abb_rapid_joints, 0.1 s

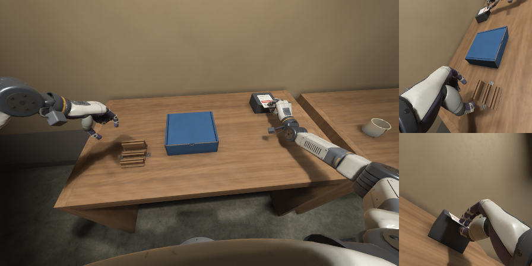R joints 39 54 -60 62 81 30 -10, 724 -469 859, 85 -1 -53, 53 0 85, 5, tips 15 35 124, 24 55 126, 6 55 126, -10 40 66, -21 39 59. L joints 81 76 -77 116 90 -58 0, 500 281 994, 0 0 -100, -77 64 0, 33, tips 15 -13 124, 16 -80 125, 7 -44 75, -10 -40 66, -22 -39 60. Torso joints 670. Base. Camera 127 -8 1378, 65 -7 -76, -10 -99 0
T_ROB_R: MoveAbsJ [39.3,53.9,-60.0,62.5,81.1,29.6,-9.8], vmax, fine, tool0;
T_ROB_R: g_MoveTo 5.3;
T_ROB_R: Set_thumb [15.1,34.8,124.4];
T_ROB_R: Set_index [24.0,55.1,125.7];
T_ROB_R: Set_middle [6.0,55.0,125.6];
T_ROB_R: Set_ring [-9.8,40.1,66.4];
T_ROB_R: Set_little [-21.4,39.2,59.5];
T_ROB_L: MoveAbsJ [81.3,75.5,-76.6,116.0,90.1,-58.4,0.4], vmax, fine, tool0;
T_ROB_L: g_MoveTo 33.4;
T_ROB_L: Set_thumb [15.0,-13.4,124.0];
T_ROB_L: Set_index [15.5,-80.1,125.0];
T_ROB_L: Set_middle [6.7,-43.6,74.6];
T_ROB_L: Set_ring [-9.8,-40.5,66.2];
T_ROB_L: Set_little [-21.6,-38.6,59.7];
Set_torso [669.7];
Set_base [0.0,0.0,0.0];

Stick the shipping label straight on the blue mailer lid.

T_ROB_R: MoveAbsJ [39.4,53.7,-60.1,62.2,80.9,29.6,-9.5], vmax, fine, tool0;
T_ROB_R: g_MoveTo 0.0;
T_ROB_R: Set_thumb [15.1,39.8,124.4];
T_ROB_R: Set_index [23.7,55.3,125.2];
T_ROB_R: Set_middle [6.0,53.5,125.0];
T_ROB_R: Set_ring [-9.9,40.2,66.6];
T_ROB_R: Set_little [-21.3,39.3,59.6];
T_ROB_L: MoveAbsJ [81.3,75.4,-76.6,115.9,90.0,-58.5,0.4], vmax, fine, tool0;
T_ROB_L: g_MoveTo 33.5;
T_ROB_L: Set_thumb [15.0,-13.3,123.9];
T_ROB_L: Set_index [15.5,-80.1,124.9];
T_ROB_L: Set_middle [6.7,-43.6,74.7];
T_ROB_L: Set_ring [-9.8,-39.8,65.5];
T_ROB_L: Set_little [-21.1,-38.6,59.0];
